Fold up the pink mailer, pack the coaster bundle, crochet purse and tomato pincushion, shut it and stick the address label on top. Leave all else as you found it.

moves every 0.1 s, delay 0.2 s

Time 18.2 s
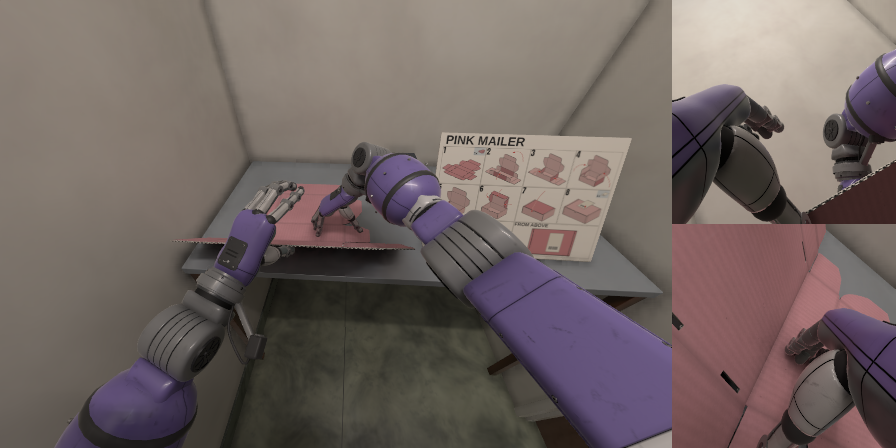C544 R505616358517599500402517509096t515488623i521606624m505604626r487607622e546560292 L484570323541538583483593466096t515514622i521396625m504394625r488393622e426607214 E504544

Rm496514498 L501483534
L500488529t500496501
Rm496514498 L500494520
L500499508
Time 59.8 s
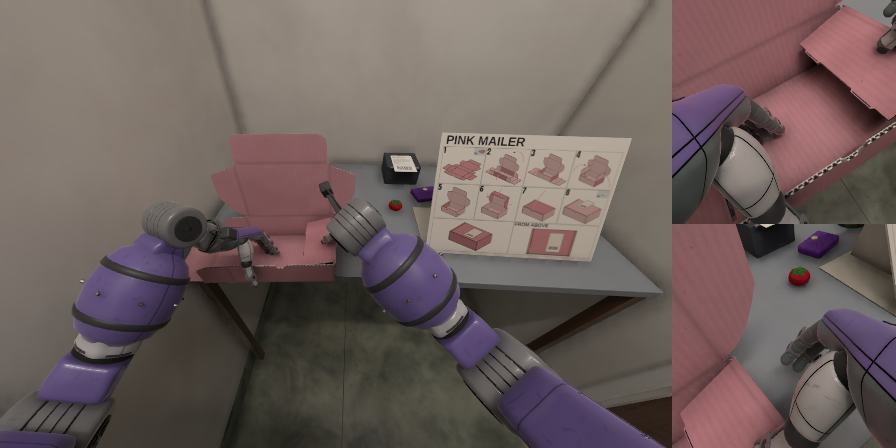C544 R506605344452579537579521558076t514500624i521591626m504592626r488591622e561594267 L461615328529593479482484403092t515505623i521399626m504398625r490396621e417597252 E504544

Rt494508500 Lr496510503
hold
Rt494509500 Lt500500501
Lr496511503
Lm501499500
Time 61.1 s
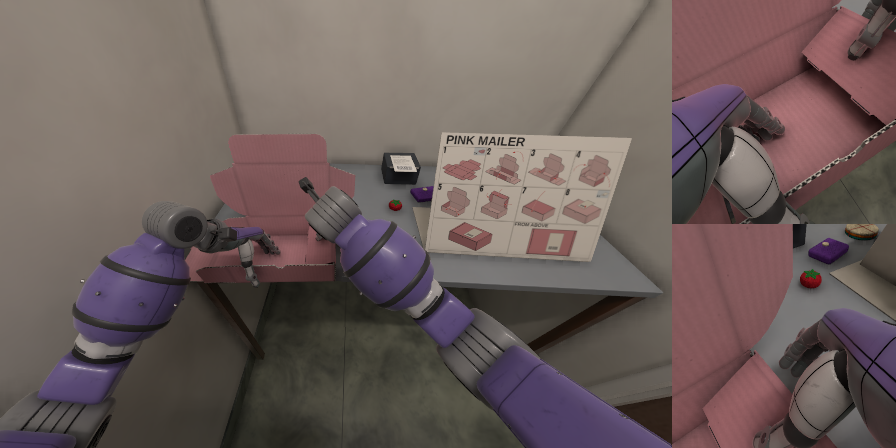C544 R502607348462587532581515557064t516506625i521585626m504584626r488585622e554590273 L461615328529593479481484403093t515506623i521399626m504397625r488396621e417597252 E504544

R501507501506506494500t498499500i500495500m500495500r500495500
R501507502507506494500i500495500m500494500r499495500
R500506502507506493500t498500500i500495500m500494500r499495500
R500506502508506492500i500495500m500494500r500495500
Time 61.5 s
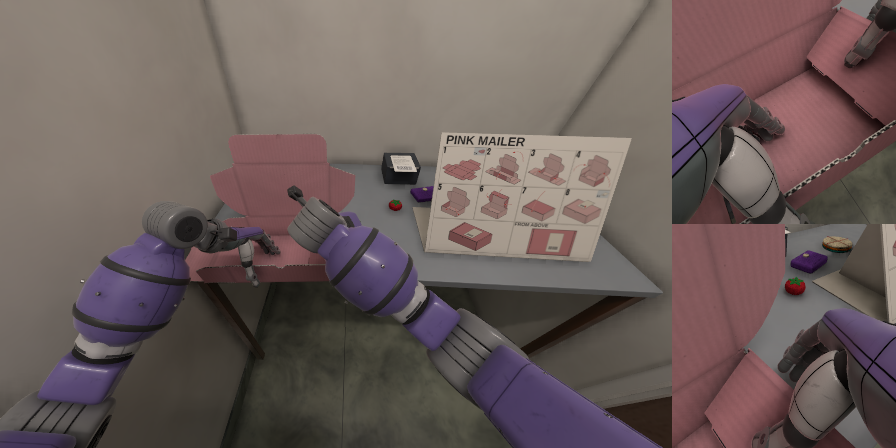C544 R502609347473587540587504550060t517504625i521580626m504578626r488579622e550590273 L461615328529594480481484403092t515506623i521399626m504398626r487397622e417597252 E504544

R500507503508507492500i500495500m500494500r500494500
R500506504507507493500t498501500i500494500m500494500r500494500e492496503
R499505505506506493500i500494500m500494500r500494500e495492507
R499505506505506493500i500494500m500494500r500494500e494490509
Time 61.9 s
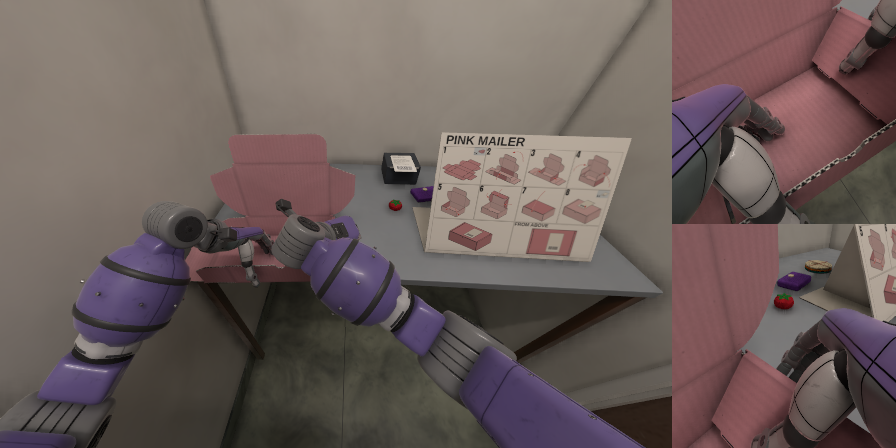C544 R502610348486585551590490541055t517502624i521573626m504570626r487573622e547591272 L461615328529594480481484403092t515505623i521399626m504398626r487397622e417597252 E504544

R499505506505506493500t499502500i500494500m500494500r500494500e492490509 Lr496511503
R498505506506506492500i500494500m500494500r500494500e489489508
R499505506506507492500i500494500m500494500r500494500e486488508 Lt501500501
R499504506506508494500i500494500m500494500r500494500e485488507
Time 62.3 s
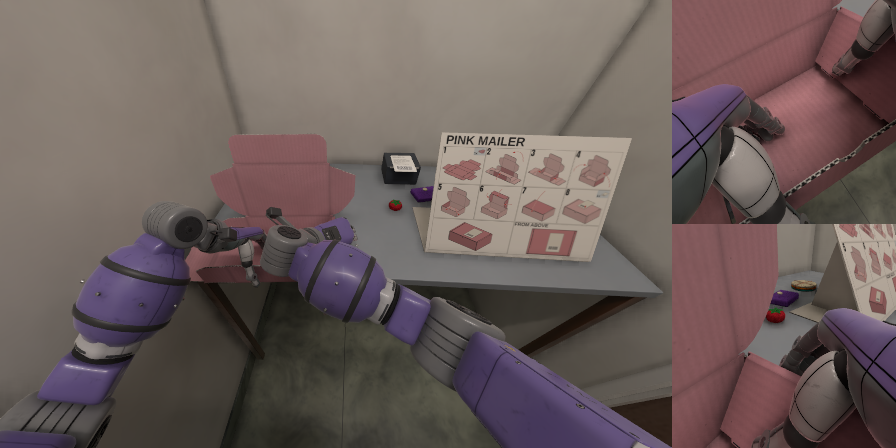C544 R502611350500581559592477532048t516501624i521566626m504563626r487565622e544586276 L461615328529594480481485403092t515505623i521399626m504398626r487397622e417597252 E504544

R499504505505508495500i500494499m500494499r500494500e483488506
R499505505505509495500i500494499m500494499r500494500e480488504
R499504506505509496500i500494500m500494500r500494499e478488503
R499503505503506497500t499512500i500497499m500499499r500495499e485491502 Lt500497500
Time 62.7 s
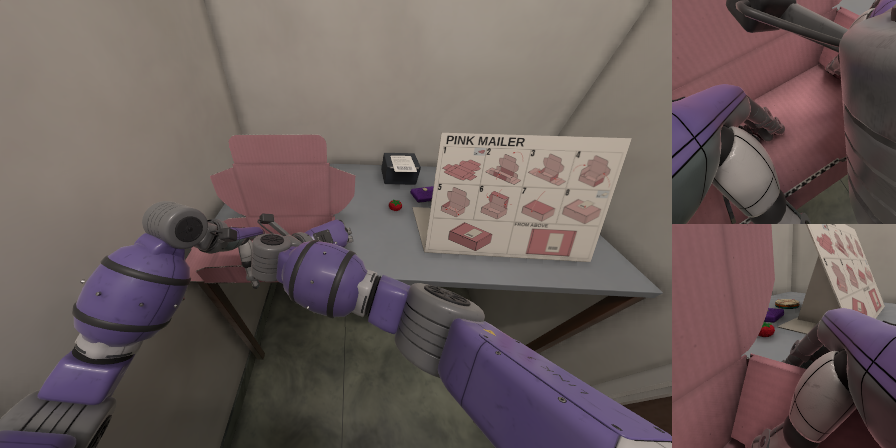C544 R502612352514575565592466518041t516501624i521558625m504555625r487558622e537581279 L461615328529594479481484403095t516508623i521399626m504398626r487397622e417597252 E504544

R500502503501502498500t501529498i500489495m500496497e494495502
R501502504501501498500t502544493i499481490m500493495
R501502504500501497500t502535493i499481490
Rt501534492i498479489m500493496 Lt501498501
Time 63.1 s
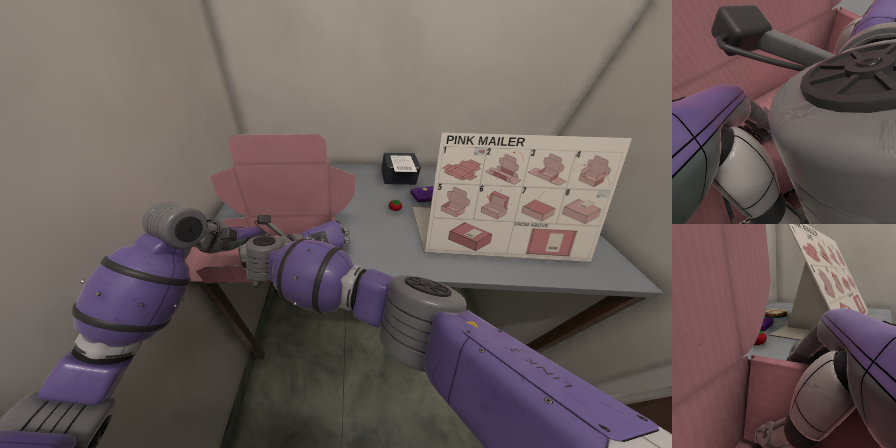C544 R503613353522571567592462510024t516513624i521554624m504551623r487552621e531578280 L461615328529594480481485403093t516506623i521399626m504398626r487397622e417597252 E504544

Rt501530492i498479488m501493496
R500501503t502533488i498470487m502485495r500495500
R498501502500500500500t502528489i497471487m501488497 Lt500498501
Rt501529488 Lt500498500r497511503
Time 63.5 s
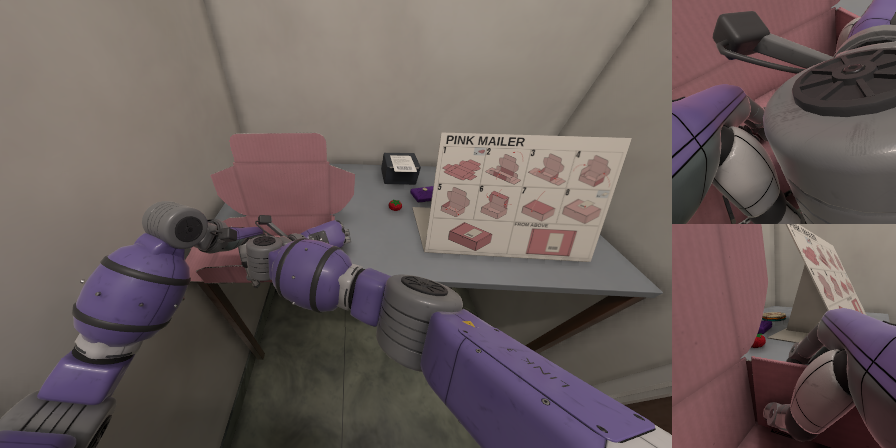C544 R503613353525570567591460509004t517529623i521550623m504546621r487552621e529577280 L461615328529594480481485403094t516507623i521399626m504398626r487397622e417597252 E504544

Ri496472483m501490494 Lr497511503
Rt501531487m501490494
hold
hold
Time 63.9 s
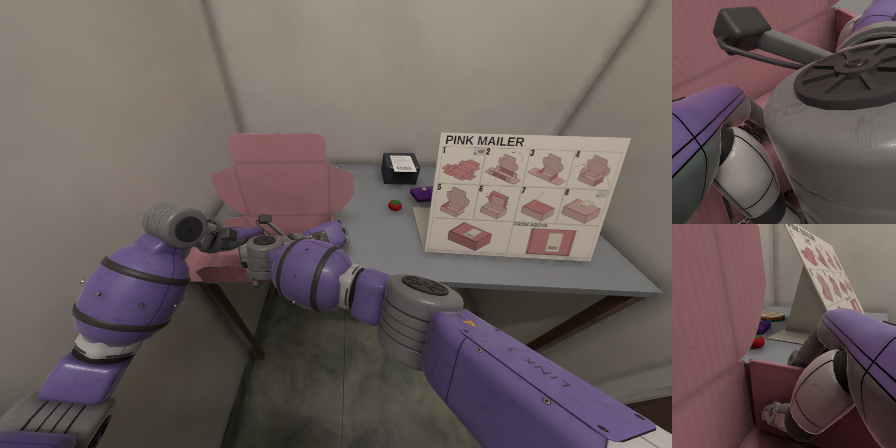C544 R503612353525570567591460508003t517527623i521547625m505543623r487547621e530577280 L461615328529594480481485403093t516506623i521399626m504398626r487397621e417597252 E504544

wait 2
R495505503499499500500t500525491i497480489m501494496
R493507503499498500500t498517495i498484493m501496498 Lr498511503
R493510503t498512497i498486494m501496498
R494514503t497508498i498487494
R494516502t499508498i499487495m499497499 L503523495
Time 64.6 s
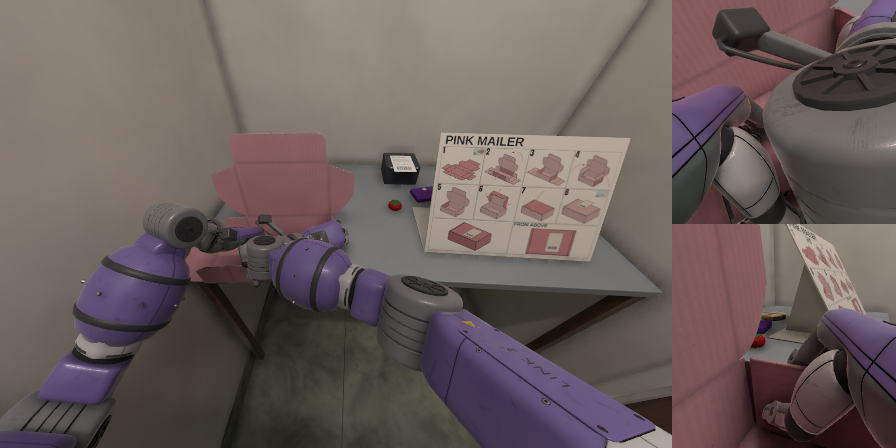C544 R503613354524570567591460509004t517528623i521550625m505545624r487547621e529577281 L461615328529594480482484403092t516505623i521399626m504398626r487396621e417597252 E504544

R495516502t499506499i501488495
R495516502t499504499i503489496m499497498
Rt498503500
Rt497502500i497489496 Lr498512504
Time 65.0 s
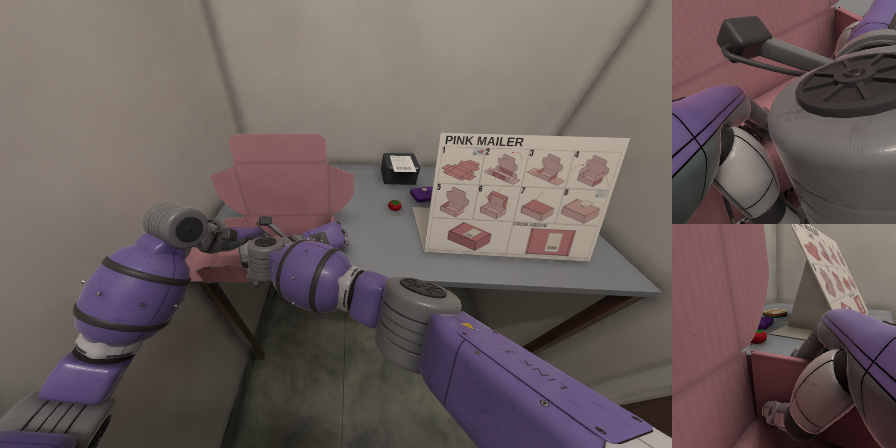C544 R503615354523571566592461510004t519529623i522551626m504546625r487547621e529578280 L461615329529594480482485403092t516505624i521399626m504398626r487396621e416597253 E504544

L503524495
Rt497502500m500497499
hold
Lr498513504
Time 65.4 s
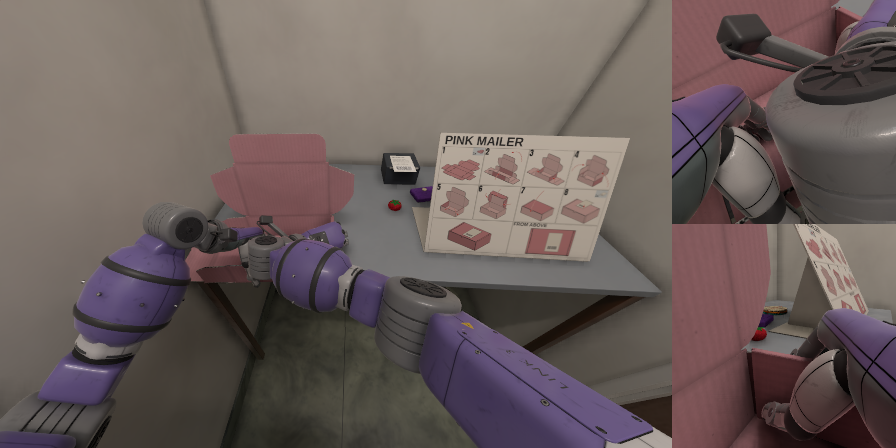C544 R503615354523572565592462511005t518528623i521552626m504546625r487547621e529577280 L461615329529594480482485403092t516505624i521399626m504398626r487396621e416597253 E504544

Rt498502499
hold
hold
hold
Rt498502500i499489496
Lr498513503
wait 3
Lr497513503
hold
hold
R495505503503497503500t499501500i500493498m500498499
R496497503502493508500t500501500i500498500m500499500
R497492503502490511500t500499500i500501500m500501500r500501500e532502506 Lr497513504
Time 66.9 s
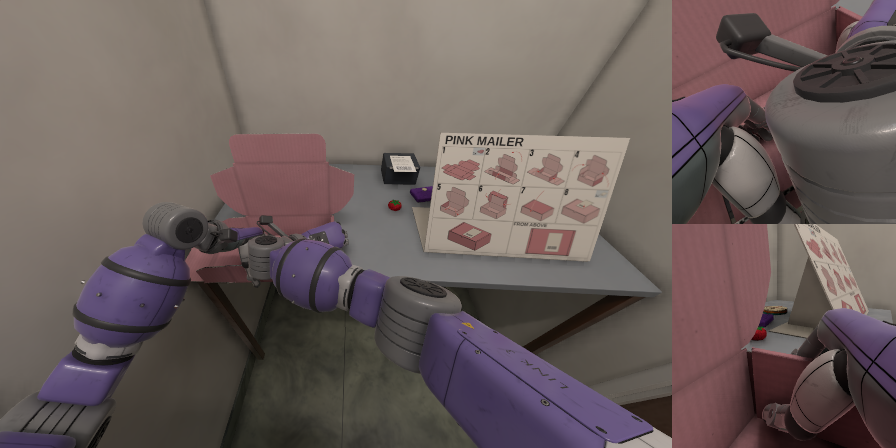C544 R503615354522573565592462511006t517528623i521552626m504546625r487547621e529577280 L461615329529594480482485403092t517505624i521399626m504398626r488396621e416597252 E504544

R497488501501488512500t501498500i499501500r500502500e536498507
R500480497499487512500t500497500i499501500m501500499r500503500e540498506
R502472494498486512500t500497500i500500499m501500498r500503500e543497504
R505468492500484511500t500494500i500506498m500510500r500508500e546496501
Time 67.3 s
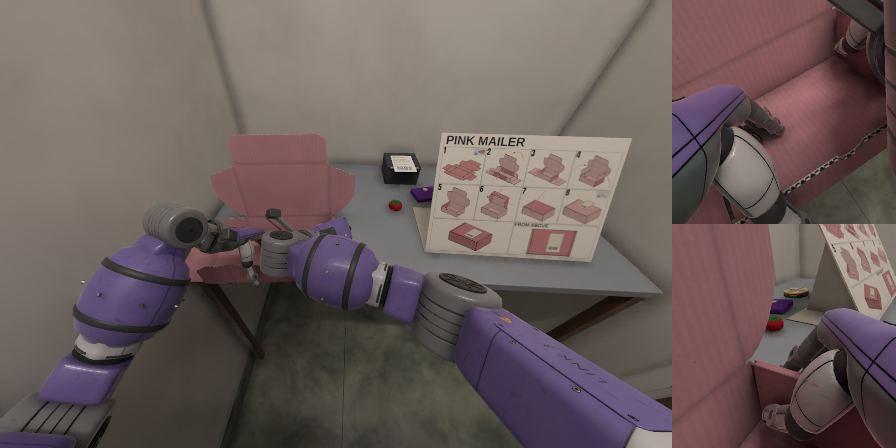C544 R502611354500575566594478525012t517527624i521557627m503551627r487548621e543578282 L461615328529594480482485403092t517505624i521399626m504398626r488397621e417597252 E504544

R508470492502483508500t499489500i500516498m500518498r500519501e546495498
R511475493503483506500t499485500i500520498m500522498r500524501e545495495
R513480494504482504500t499483501i500520500m501518499r500524500e545494492 Lr496511504
R514487494505482502500t499482501i500517500m500520500r501515500e545493489
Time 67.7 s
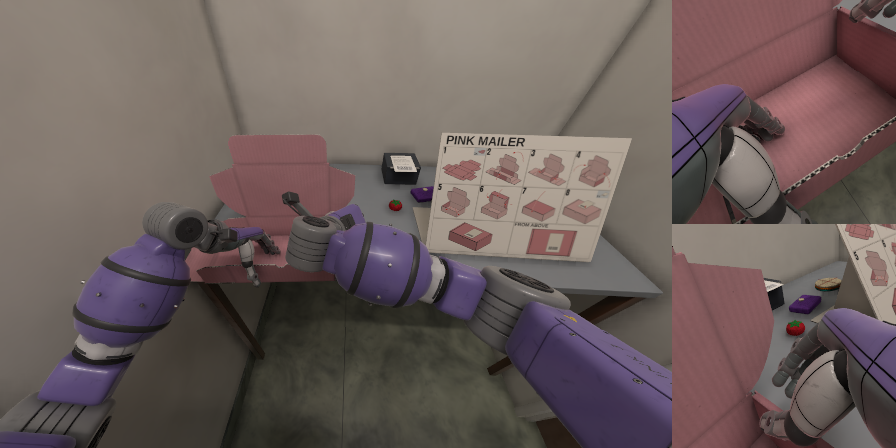C544 R504597350473572564588491547031t516518624i521566625m503563626r487562622e562577283 L461615329529594480482485403092t517505624i521399626m504398626r488397621e417597252 E504544

R514491496505482501500t499489501i500512501m500515501r500514500
R514493496505482500500t499496500i500506500r500509500
R515494496505482500500t500502500
R515494496505482500500t500504500
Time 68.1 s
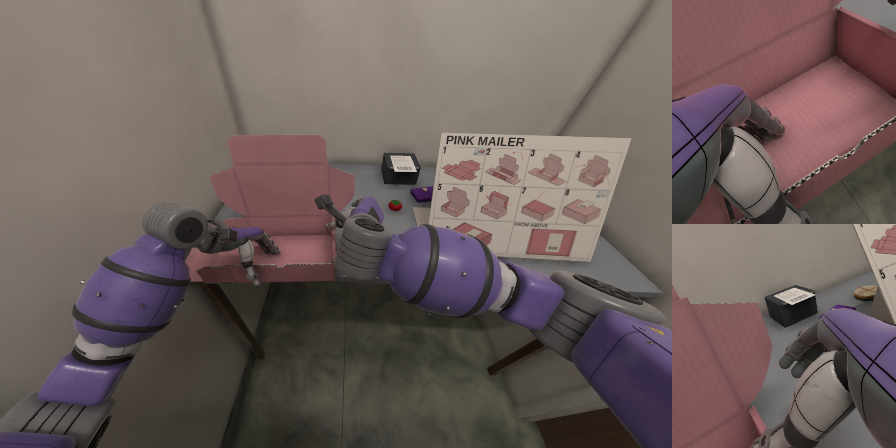C544 R509591347455567559572489568072t515499625i521587625m504586625r488584622e581574278 L461615329529594480482485403092t517505624i521399626m504398626r488397622e417597252 E504544

R514494497506482500500t500504500e537484480
R514493497506483500500t500504500 Lr496510503
R515493497505483499500t500503500
R515493498505482500500
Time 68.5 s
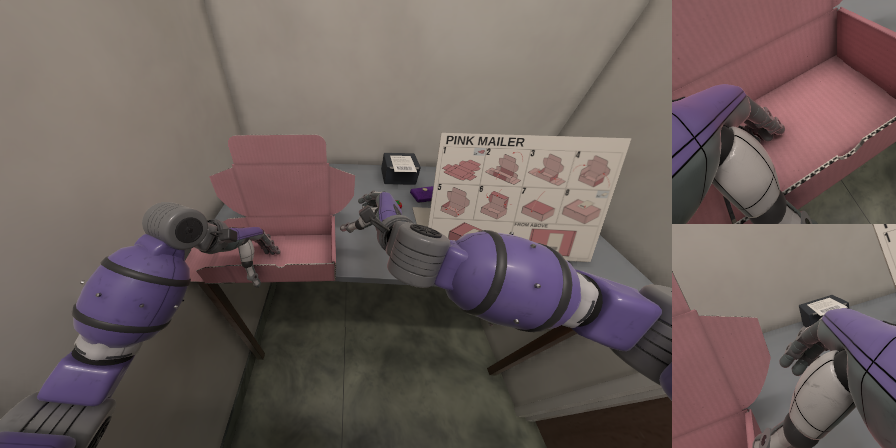C544 R515587344440562551552482584069t515503625i521587625m504588626r487588622e598569270 L461615329529594480482485403092t517505624i521399626m504398626r488397622e417597252 E504544

R513493499506482500500
R508491506507483497500
R502488513508485495500 Lr495509503
R498487518509486494500
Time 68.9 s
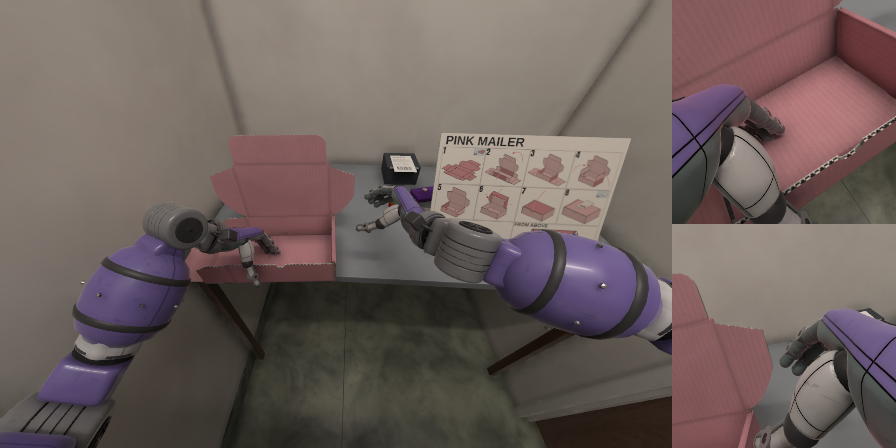C544 R521583342429559539528473592067t515506625i521587625m504588626r487588622e610562261 L461615329529594480482485403092t517505624i521399626m504398626r488398622e417597252 E504544

R497486520510486493500 Lt499499501
R497485520510487493500
R497485520510487493500 Lt499499500
R496486521510487493500
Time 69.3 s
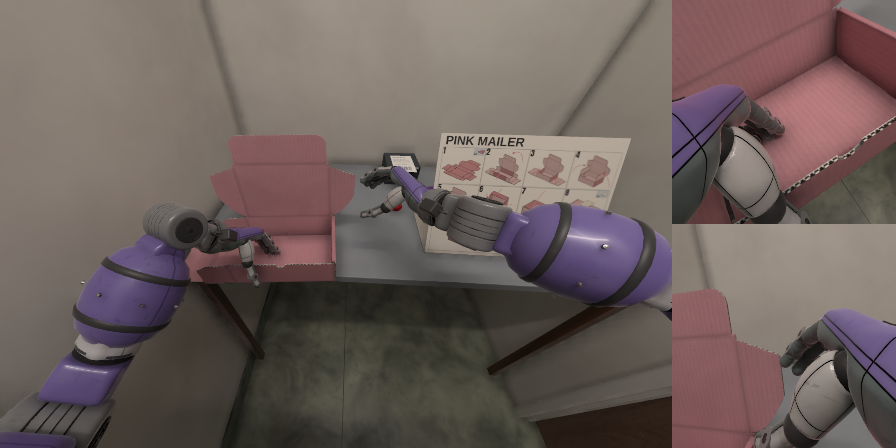C544 R520577348428561532504458591067t515506625i521587625m504588626r487588622e611555263 L461615329529594480482485403092t516506624i521399626m504398626r488397622e417597252 E504544

R496486521510486493500 L503523494r495509503
R496485521510486493500 Lt499500500
R496485520510487493500 Lr495508502
R496486519510487493500
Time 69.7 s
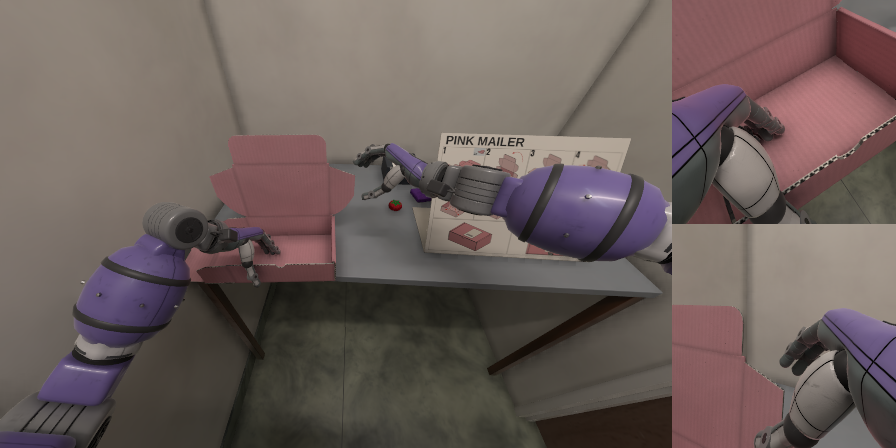C544 R519570356428564527481445581067t515506625i521587625m504588626r487588622e608544270 L461615328529594480482485403091t516505624i521399626m504398626r487397622e417597252 E504544

R493487519510488493500e483487516
R480492516510491496500e480500517 L503523494
R465499511508495499500e478512517
R454503507508497501500
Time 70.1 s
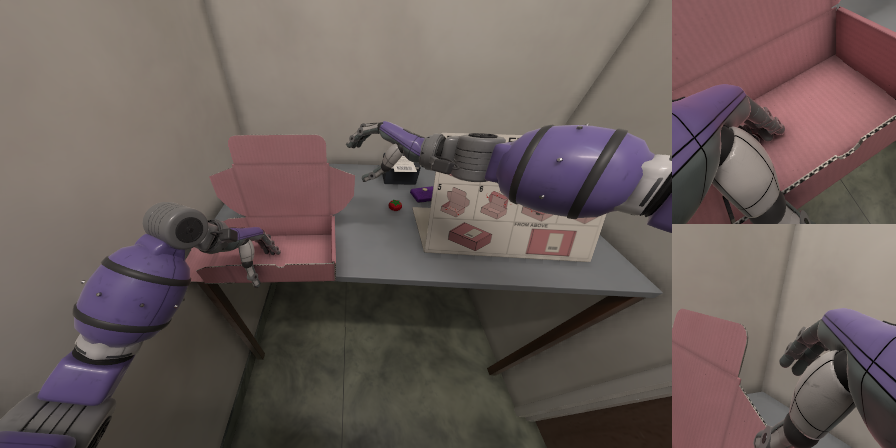C544 R516563364430567524461436566067t515506625i521587625m504588626r487588622e602535277 L461615328529594480481485403092t516505624i521399626m504398626r487397621e417597252 E504544

R453504505508499502500 Lt500499500r496508504
R468503503510498502500
R487502501512497502500
R498501501508498501500
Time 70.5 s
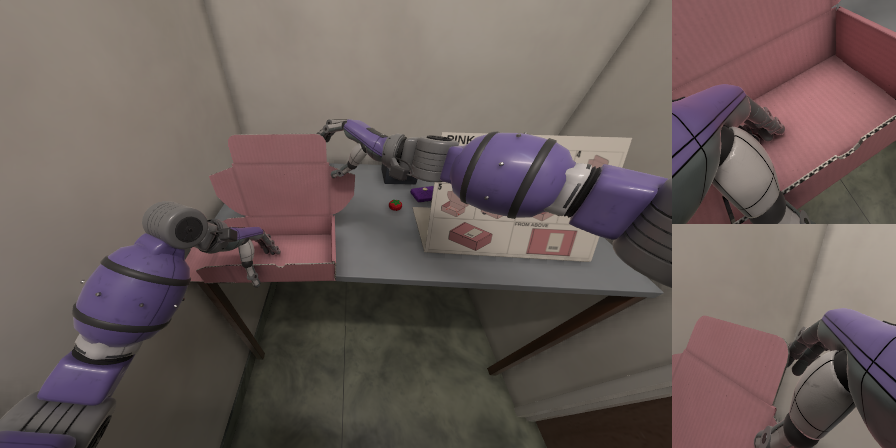C544 R497563366428563529459428555067t515506625i521587625m504588626r487588622e591542285 L461615328529594480481485403092t516505624i521399626m504398626r487397621e417597252 E504544

hold
hold
Lt501500500
hold
hold
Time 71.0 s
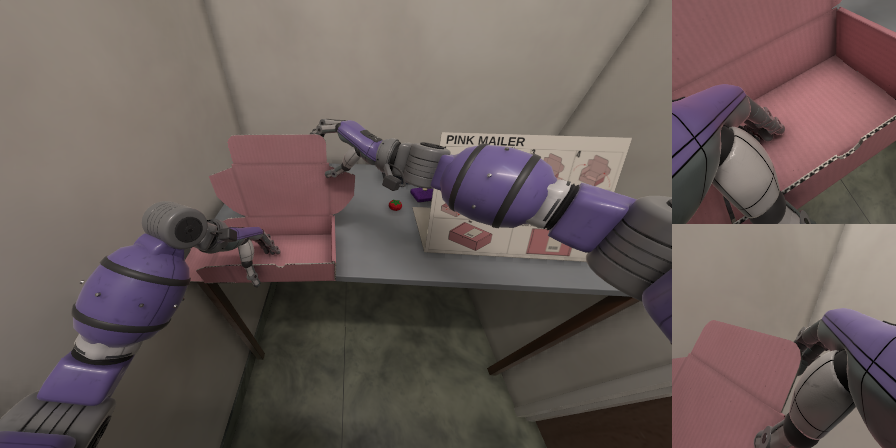C544 R496563366427559533458422547067t515506625i521587625m504588626r487588622e589549285 L461615328529594480482485403091t516505624i521399626m504398626r487397622e417597252 E504544

R500502502501500500500
R500501502505499501500
R499500502510497502500 Lr496507503
R498501501513496503500
R497501500514496502500i500499500m500499500r500498500 Lt500501500
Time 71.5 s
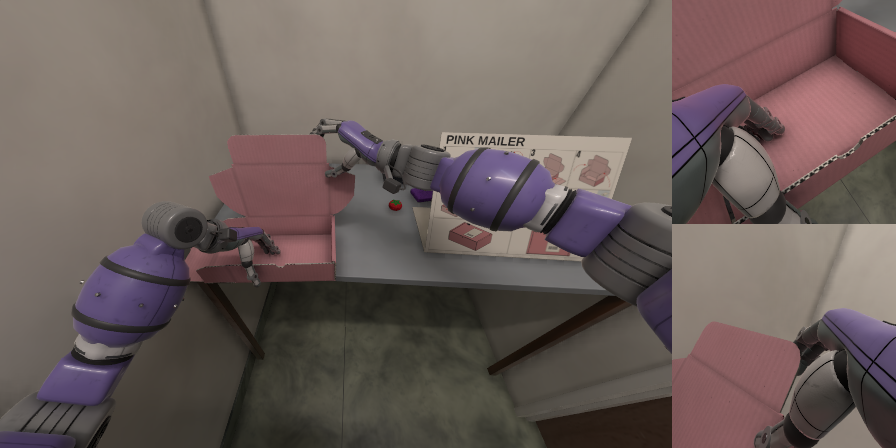C544 R496563366426557535458420542067t515505625i521587625m504588626r487588622e589551284 L461615328529594480482485403091t517505624i521399626m504398626r487397622e417597252 E504544

R497502499513495501500t499508500i500495500m500498499r500494500 Lt499504501
R498503499513494501500t498515499i500491500m500496499
R499504499513494501500t498522499i501488500m500495499 Lt499503500
R499504499513494501500t496516499i501492500m500497500
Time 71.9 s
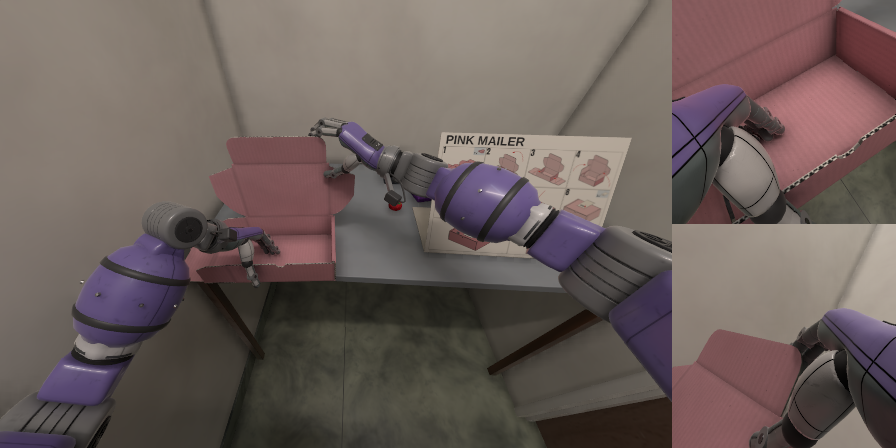C544 R495562364422548540458412523067t519504625i520586625m504586625r487584622e586559283 L461615328529594480482485403094t516508624i521399626m504398626r488397622e417597252 E504544

R500505499513494501500t495510499i501492500m500496500r500496500 Lt499499500
R500506499513494500500t494501500i501495500m500498500
R500508498514492499500t493498500i501497500m500499500r500496500 Lr495508502
R500510498516491499500t494496500i501498500m500501500
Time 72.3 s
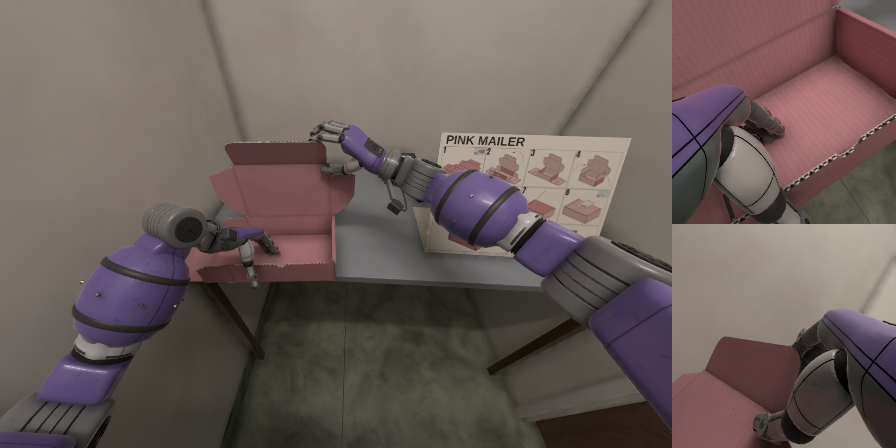C544 R495562363417539541458409503049t522518624i520582625m504581625r487580622e583563283 L461615328529594480482485403096t515510624i521399626m504398626r488396622e417597252 E504544

R500511498516490499500t494494500
R500512498515490498500t495492500i501498500m500502500
R501514499514492496500i501498501 Lt499499500
R501516499513492495500t495495501m500501501 Lt499498500r496509503
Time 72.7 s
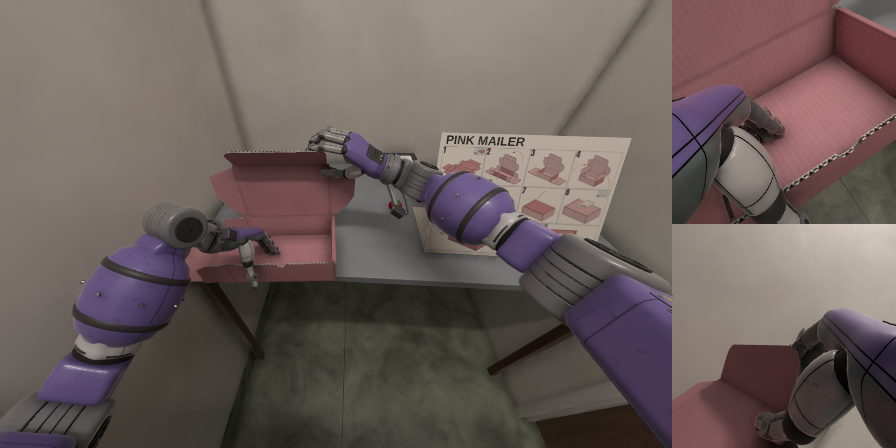C544 R495564360413532537458412477049t520518624i520583625m504582625r487578622e578564285 L461615328529594480481485403096t515509624i521399626m504398626r488396621e417597252 E504544

R500517499512492495500t495490501i501501500m500504501r500510500 Lr496509504
R498519498511493496500t495495501i501491500m500497501r500502500 Lt500496501
R495532495506498497500m500495500r500494500
R492544493500503499500i502491500
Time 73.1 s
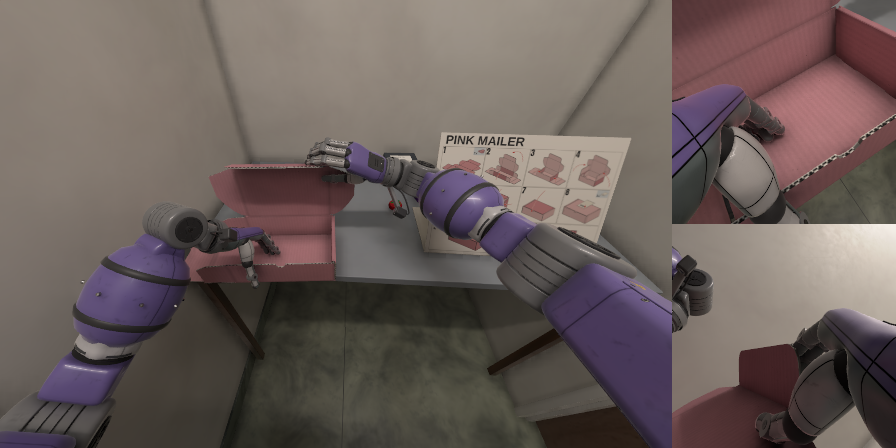C544 R495569358410529533458421456053t520518624i519587625m504584626r487582622e571562288 L461615328529594480482485403095t515508624i521399626m504398626r487396621e417597252 E504544

R494537495496507500500
R496524497495508500500i501496500r500499499
R498516499496509501500t500494500i500506500m501505500r501508499 Lt500499500
R499514500496510502500t500493500i500509500m501509500r501511499
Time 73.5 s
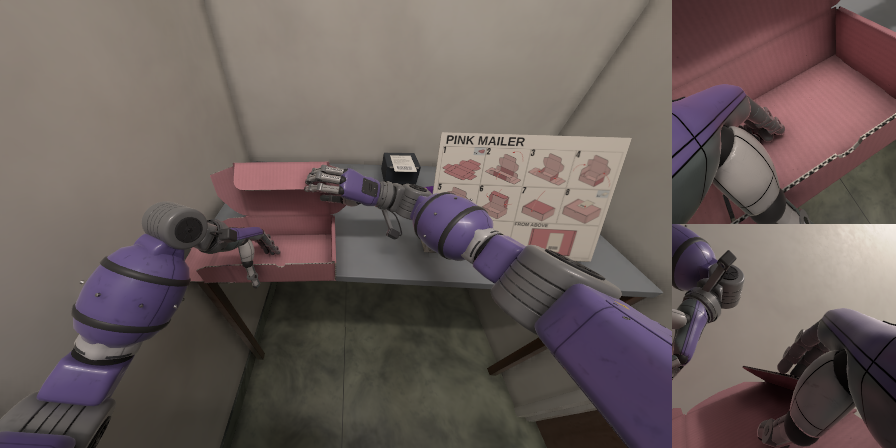C544 R493581355412529538456421458051t515514625i521579625m504580626r487578622e571569285 L461615328529594480482485403093t515506624i521399626m504398626r488396621e417597252 E504544

R498513502495510501500m501509499r501510499 Lt501499500
R497513504495510501500m500505499r501506499
R498512506496511501500 Lr496509503
R498512506496511501500m500499500 Lt500499500
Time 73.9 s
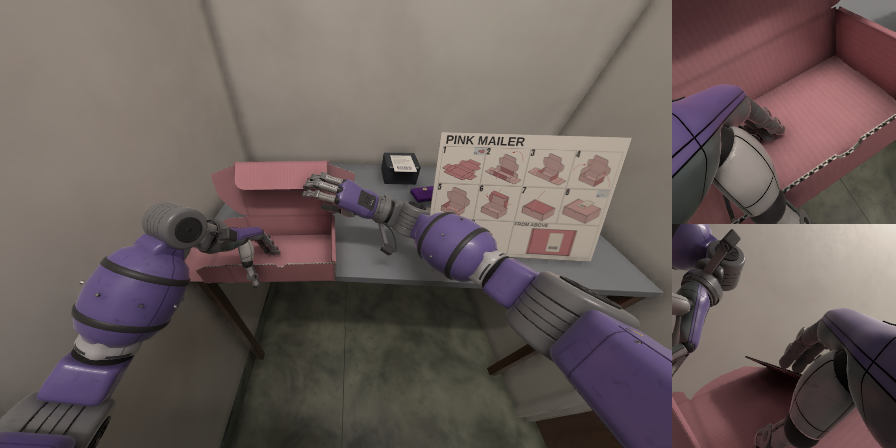C544 R492586354417529548453417469066t515507625i521587625m504591625r488591621e576576279 L461615328529594480482485403093t515506624i521399626m504398626r488396621e417597252 E504544

R497510507496511501500m500497500r500497501
R497509509496511501500m500495501r500495501
R498508509496511501500m500494501r500493501 Lr495509503
R498508509496511500500m500494501r500493501
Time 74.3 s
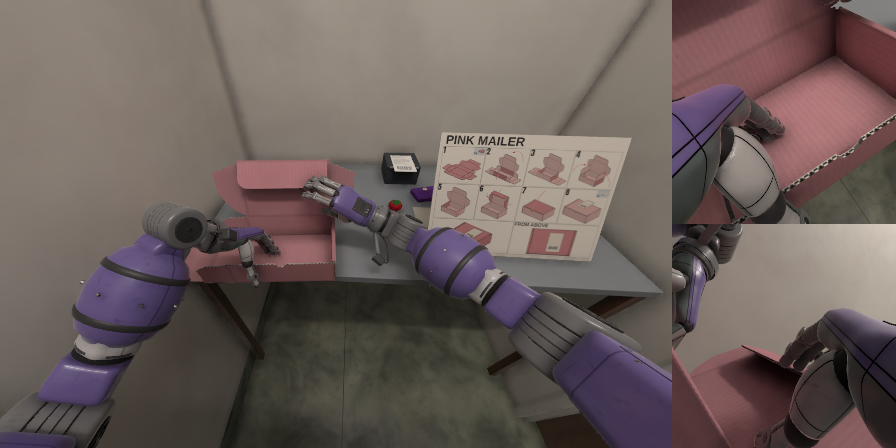C544 R492589357425530559451415481068t515506625i521587625m504593625r488594621e577581275 L461615328529594480482485403092t516505624i521399626m504398626r488397621e417597252 E504544

R499506507497507500500m500494500r500493501
R501503503r499493501
R506498491499500500500
R513493479500498500500m500501500r499493500
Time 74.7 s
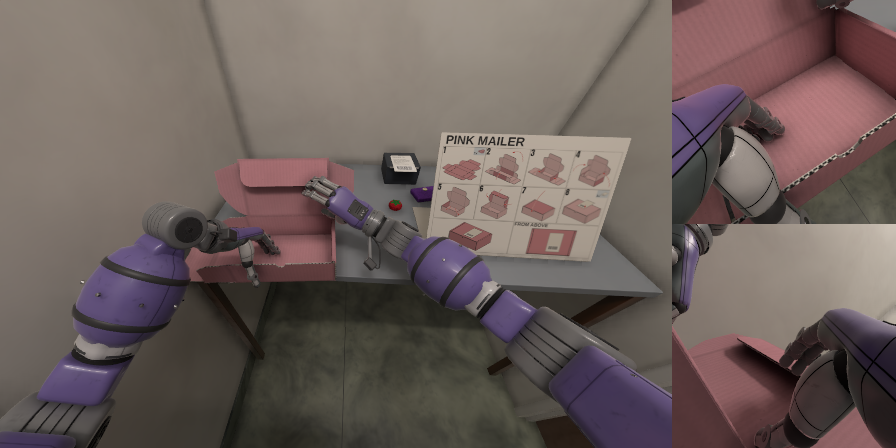C544 R492591359432531567450414490064t516507625i521587625m504587626r488591622e577586271 L461615328529594480481485403092t516505624i521399626m504398626r487396621e417597252 E504544

R523487476499500500500 Lt499499500
R528484480m500502500
R519490489499501500500
R506497497r500501500
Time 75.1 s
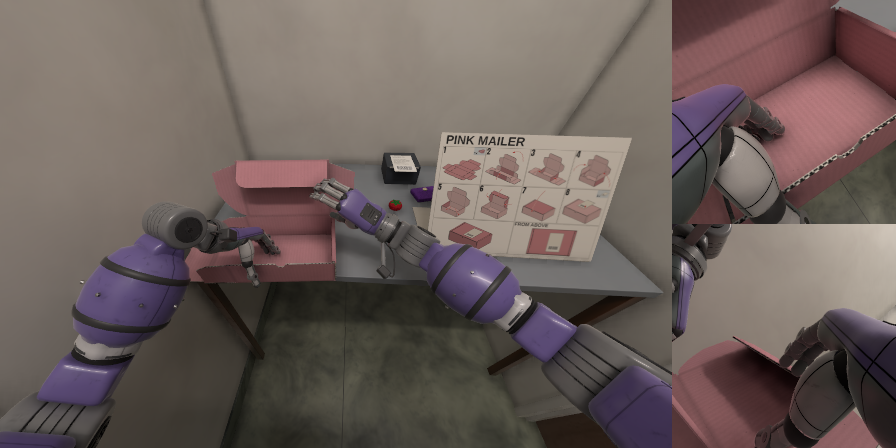C544 R499586350433532567450414490065t515507625i521587625m504586625r487586622e586586265 L461615328529594480481485403092t516505624i521399626m504398626r487397621e417597252 E504544

Rr500504500 Lr496509504
hold
hold
Lr496509503
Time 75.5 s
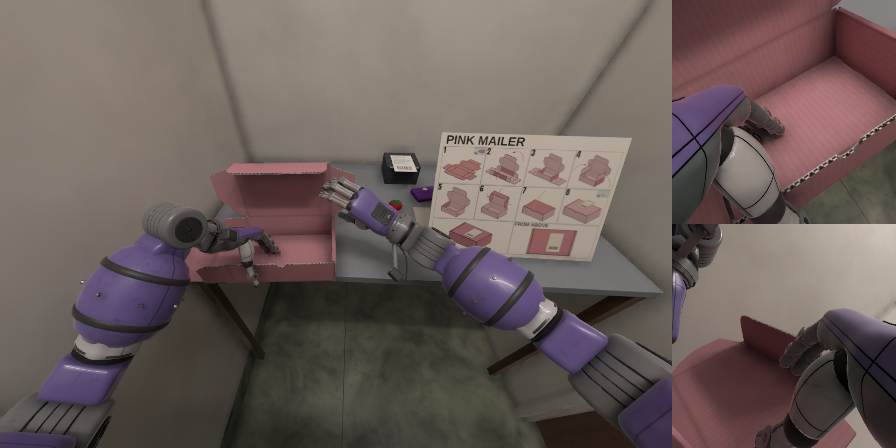C544 R502584347433532567450414491065t515507625i521587625m504587625r487586622e592584262 L461615328529594480481485403092t515505624i521399626m504398626r487397622e417597252 E504544

hold
R501501502499500500500t500496500i500504500m500503500r500504500
R510500500492501502500t500491500i500509500m500509500r500509500
R520499498485501503500t500486500i500514500m500514500r500512500 Lr496508502
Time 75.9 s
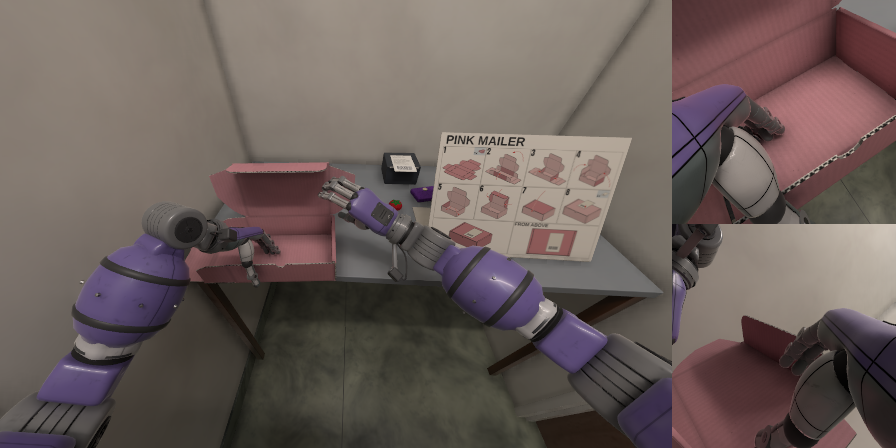C544 R502584347433532567450414491066t515506625i521587625m504587625r487588622e592584262 L461615328529594480482485403092t515505624i521399626m504398626r487397622e417597252 E504544

R524499496482501504500t500485498i500514499m500516500r500514500
R525498496482501504500r500511500
R524498497482501504500i500504499
R524498497481501504500
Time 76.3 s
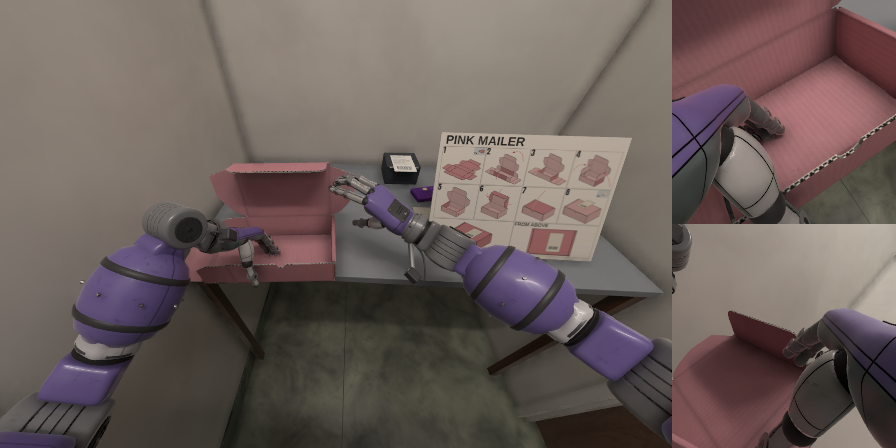C544 R511583345432542560454412510096t515491624i521604625m504604626r487603622e599580259 L461615328529594480482485403092t515505624i521399626m504398626r488397621e417597252 E504544

R521500499481501504500
R516501502482502504500
R511503504482502504500 Lt501500500
R507504506482501504500 Lr496508504
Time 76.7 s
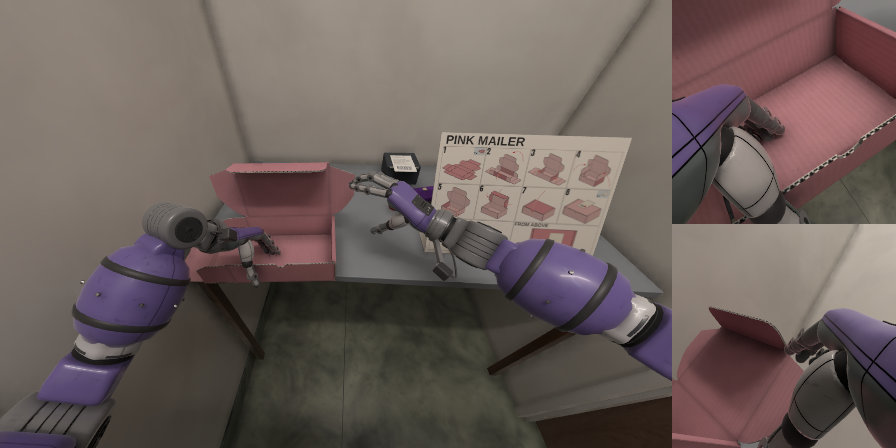C544 R521583343430553548460416536096t515488623i521606624m504606626r487607622e608571256 L461615328529594480481485403092t515505624i521399626m504398626r488397621e417597252 E504544

R506505507481501503500
R507505507481502503500
R507505507482502503500
R506505507482501504500 Lt499500500
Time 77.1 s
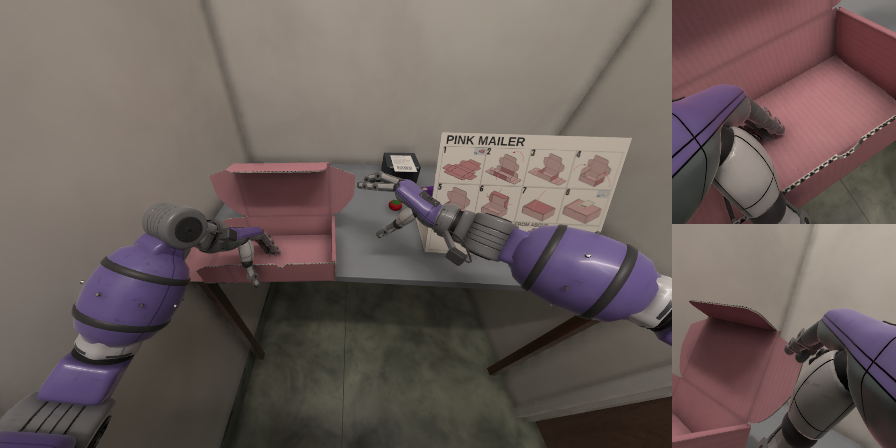C544 R524584344428561533466427559096t515488623i521606624m504606626r487607622e612562258 L461615328529594480482485403092t516505624i521399626m504398626r488397622e417597252 E504544

R506505507482501504500 Lr495508503
R505505507481502503500
R505505507481502503500
R505505507482502503500
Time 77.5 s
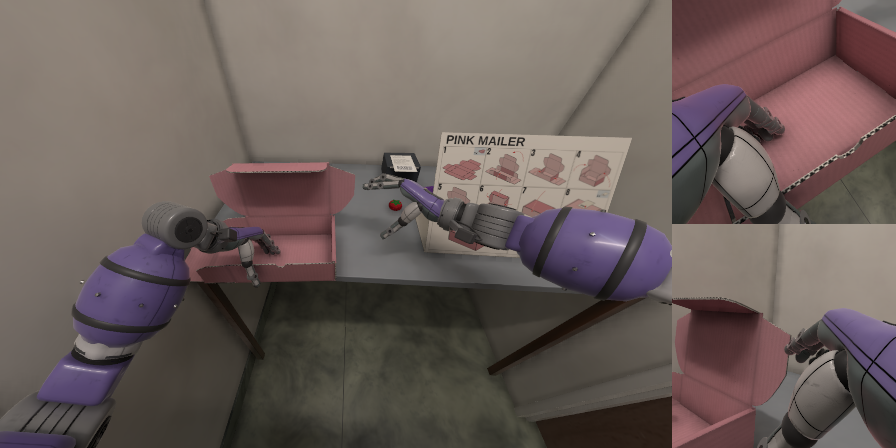C544 R527586346424563518472444578096t515488623i521606624m504606625r487607622e613552262 L461615328529594480482485403092t516505624i521399626m504398626r488397622e417597252 E504544

R501505508483503503500 Lr495508502
R498504508484504502500
R495503508483505502500
R495503509483506502500 Lr495507503
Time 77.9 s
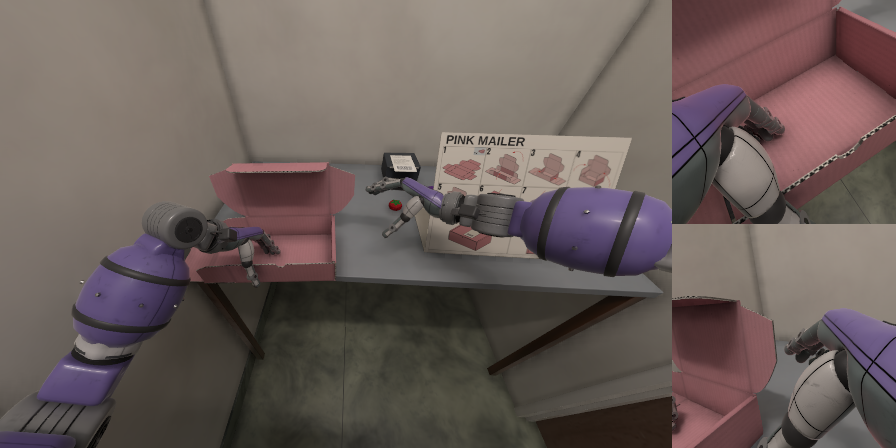C544 R528588347421562504477465591096t515488623i521606624m504606625r487607622e611542267 L461615328529594480482485403092t516505624i521399626m504398626r488397622e417597252 E504544

R495504508484506501500
R496504508485506501500
R495504508484505502500
R494505508486504504500
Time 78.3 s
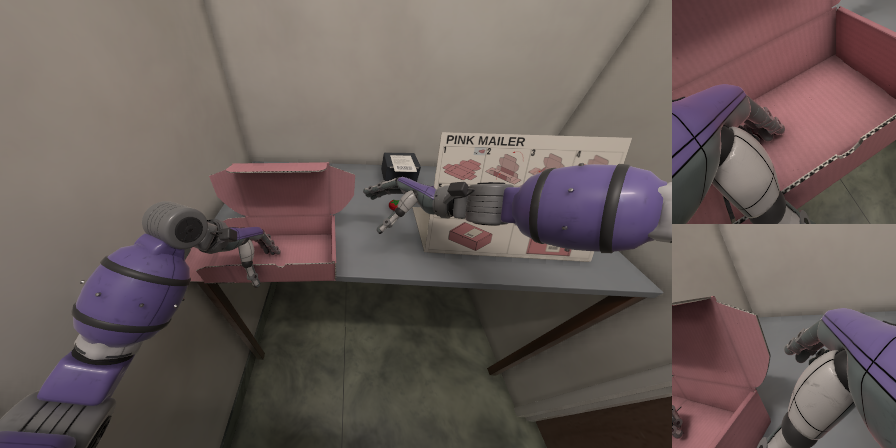C544 R526589350419559496487488598096t515488623i521606624m504606625r487607622e606533273 L461615328529594480481485403092t516505624i521399626m504398626r488397621e417597252 E504544

R489506506490500508500
R485508504494496513500
R483508504497494515500
R484509502498494515500
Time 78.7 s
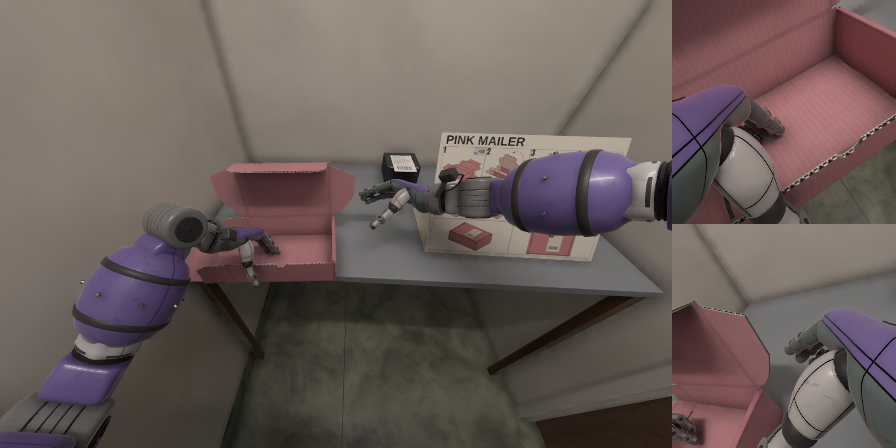C544 R522590352414550488489505599096t515488623i521606624m504606626r487607622e600528279 L461615328529594480481485403092t515505624i521399626m504398626r488397621e417597252 E504544

R490506495499497510500
R496504487 Lr495508504
R492501479500506501500
R485499475500511500500
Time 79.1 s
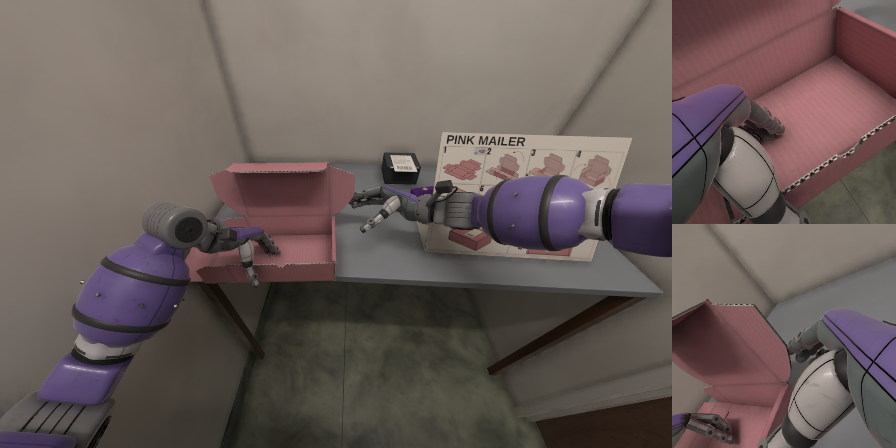C544 R517592349408533481481505598096t515488623i521606624m504606626r487607622e597539281 L461615328529594480481485403092t515505624i521399626m504398626r488397621e417597252 E504544

R482497479500510496500 Lr495507503
R480495488500507493500i500498501
R478494492500505493500 L503523494
R477496492501505493500i501496501m500498500
